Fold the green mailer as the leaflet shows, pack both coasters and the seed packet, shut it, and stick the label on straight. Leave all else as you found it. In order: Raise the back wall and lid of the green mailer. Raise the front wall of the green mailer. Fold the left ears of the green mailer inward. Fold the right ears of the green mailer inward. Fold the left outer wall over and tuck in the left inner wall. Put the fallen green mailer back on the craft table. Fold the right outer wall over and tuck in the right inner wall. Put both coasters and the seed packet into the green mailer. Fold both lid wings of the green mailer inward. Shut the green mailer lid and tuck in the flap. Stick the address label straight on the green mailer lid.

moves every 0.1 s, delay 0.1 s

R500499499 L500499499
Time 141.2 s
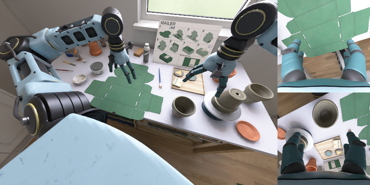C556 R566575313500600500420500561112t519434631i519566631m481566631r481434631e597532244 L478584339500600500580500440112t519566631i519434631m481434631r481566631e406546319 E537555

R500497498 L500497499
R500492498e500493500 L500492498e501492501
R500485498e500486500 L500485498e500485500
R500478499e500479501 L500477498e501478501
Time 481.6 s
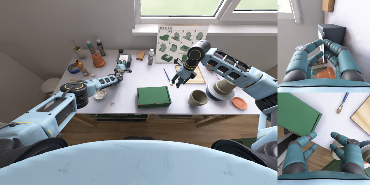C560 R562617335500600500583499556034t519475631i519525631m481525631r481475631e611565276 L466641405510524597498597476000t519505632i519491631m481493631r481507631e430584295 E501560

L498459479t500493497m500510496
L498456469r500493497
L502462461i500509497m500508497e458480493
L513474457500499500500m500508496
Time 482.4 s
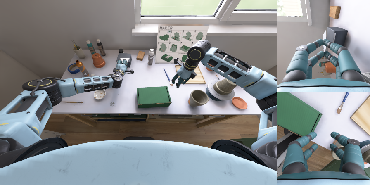C560 R562617335500600501583499556034t519475631i519525631m481525631r481475631e611564276 L474623382508524597499597476000t519504632i519492631m481495631r481507631e411578293 E501560

L537500456500497500500e518512502
L538500456e522515502
L538500456500497500500e525516501
L537500456e528516500
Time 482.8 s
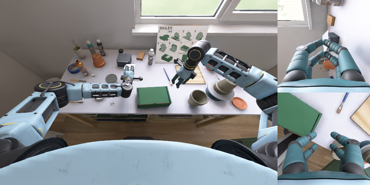C560 R562617335500600501583499556034t519475631i519525631m481525631r481475631e611565276 L487623366505525597499597475000t519504632i519492631m481495631r481507631e417583293 E501560

L537500456501497500500e531517499
L537500457501497500500e533517498
L537500457e536517497
L537500457500498500500e537516495
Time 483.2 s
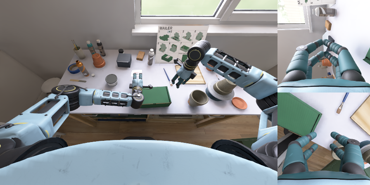C560 R562617335500600501583499556034t519475631i519525631m481525631r481475631e611565277 L501624351501524597500597476000t519504632i519492631m481495631r481507631e429589293 E501560

L537500457500497500500e539516492
L536500456500497500500e541515490
L536500457500497500500e542513488
L536500457500498500500
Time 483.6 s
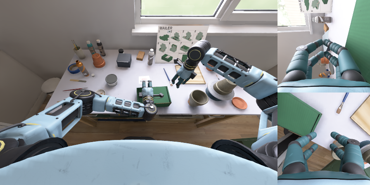C560 R562617335500600501583499556034t519475631i519525631m481525631r481475631e611565277 L514624335498524597501597476000t519504632i519492631m481495631r481507631e443594289 E501560

L536500457500498500500
L536500456500498500500
L535499458500498500500
L524499470
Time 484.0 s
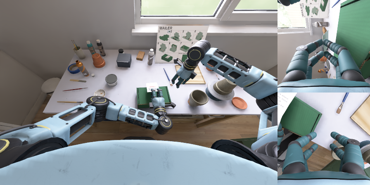C560 R561617335500600501583499556034t519475631i519525631m481525631r481475631e611565277 L528624320495524597501597476000t519504632i519492631m481495631r481507631e459598282 E501560

L512499485
hold
hold
hold
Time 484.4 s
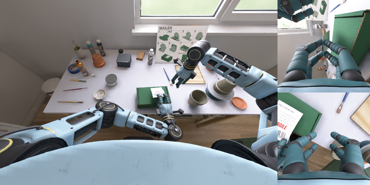C560 R561617335500600501583499556034t519475631i519525631m481525631r481475631e610565277 L532624315495524597501597476000t519504632i519492631m481495631r481507631e462599279 E501560

hold
hold
R488503501500507500500 L498503502499500499500t500492496i500513494m500510495r500489495e497504497
R476506503500514500500 L497506506499501499500t500486492i500522488m500519489r500480489e494506496
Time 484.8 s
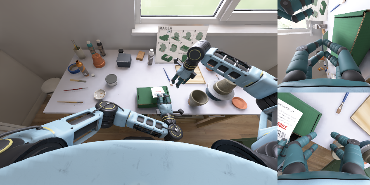C560 R561617335500600501583499555034t519475631i519525631m481525631r481475631e610565277 L532624315495524597501597476000t519504632i519492631m481495631r481507631e462599279 E501560

R469508505500518500500 L497509507497501500500t500479487i500531479m500529481r500471480e493507495
R467508505500519500500 L497510506496501500500e494506495
R468508504501518500500 L498511503494501500500r500472481
R468509503501518500500 L499512501494501499500
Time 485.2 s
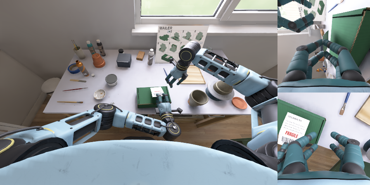C560 R551620337500600500593500536034t519475631i519525631m481525631r481475631e603568284 L532628317496528596501596472000t519503631i519493631m481496631r481506630e460602277 E501560

R469512501501515500500 L500512499492501499500m500528481
R470514498501512500500 L499512498491500499500
R471516496500510500500 L499512498489500500500
R471517495500509500500 L499511498487500500500
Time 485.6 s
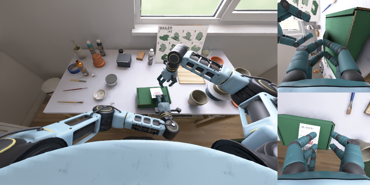C560 R540625338501600500598499518034t519475631i519525631m481525631r481475631e596572288 L532633317497538593502593462000t519503631i519493631m481496631r481506630e459603276 E501560

R471517495500509500500 L499511498485500499500
R473518496501508500500 L499510499485500499500
R482522496501505500500 L499507499490500499500
R491525498
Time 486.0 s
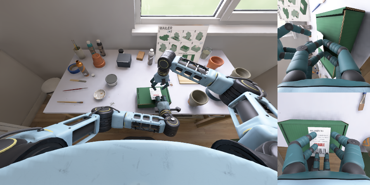C560 R530632337501600500600499507034t519475631i519525631m481525631r481475631e590577290 L532637317497554584502584447000t519503631i519493631m481496631r481506630e458604276 E501560

R498522498
R500517499
R499513499
R499511499 L499499500499500500500t500485492i500524486m500522487r500478487
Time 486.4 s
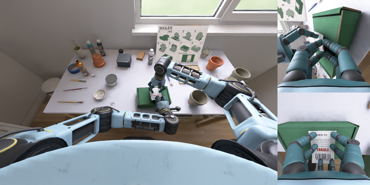C560 R529640336501600500600499506034t519475631i519525631m481525631r481475631e589579289 L532638317497555583503583445000t519503631i519493631m481496631r481506630e458604275 E501560

R499510499 L499498501496500500500t500495497i500509496m500508496r500492496
L499498502491500500500t500501500i500499500m500499500r500501500
Ri500499500 L499497504486500499500t500503500i500497500m500497500r500503500
L499497504481500499500t500505500i500495500m500495500r500505500e499497506
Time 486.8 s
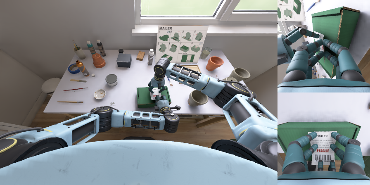C560 R529640337501600501600499506034t519475630i519526631m481526631r481476631e589580290 L532638318497561579503579439000t519505631i519492631m481494631r481508631e458604277 E501560

Rt500499501e500500500 L499497505477501499500t500510500i500491500m500491500r500509500e500495507
Rt500501501i500497500m500496500r500503500 L499497505474501499500t500511499i500495500r500510500
Rt500505499i500491498m500491498r500508498 L499498504473500498500t499509499m500495500r500509500
Rm500490498r500509498 L499500502474500498500r500507500
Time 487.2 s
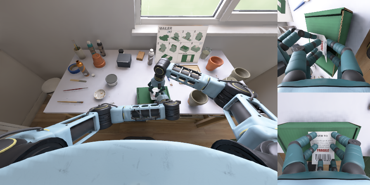C560 R529640337501600502600499506034t519476630i519526631m481526631r481476631e589579290 L532637319498581558503559419015t519516631i519485631m481487631r481516631e458602279 E501560

Rm500491498 L499499497480500499500i500501499m500501499r500503500
Rt500503500i500495500m500495499r500501500 L499498493487500499500t500494499i500508497m500508497r500492498
Rt500501501i500499501m500499500r500497501 L500496489494500500500t500488496i500516493m500517493r500483494
R500508498499501500500t500499501i500501501m500502501r500496501 L500494487t500483493i500524488m500524488r500476489
